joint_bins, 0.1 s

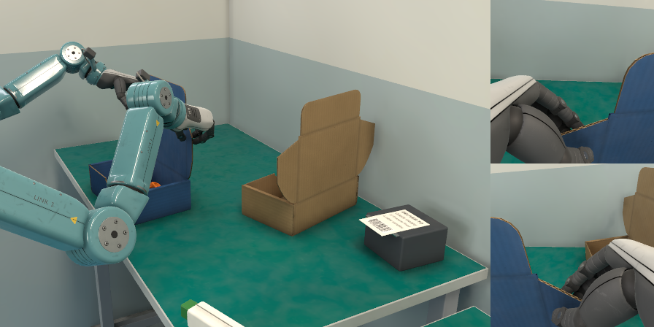R joints 57 13 -21 99 21 -82 72, 669 -114 990, 32 63 -71, 89 -47 -1, 12, tips 16 32 124, 21 58 126, 5 58 126. L joints 75 16 -17 55 59 -72 21, 726 159 989, -3 -70 -71, -100 3 1, 15, tips 15 -29 124, 21 -59 126, 4 -58 125. Torso joints 229. Base. Camera -91 -1049 1374, 66 66 -35, 71 -71 0

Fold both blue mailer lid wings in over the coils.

128 128 128 128 128 128 128 6 128 129 128 128 127 128 128 127 128 118 131 127 149 119 129 148 17 128 127 128 128 130 128 128 129 128 128 128 128 128
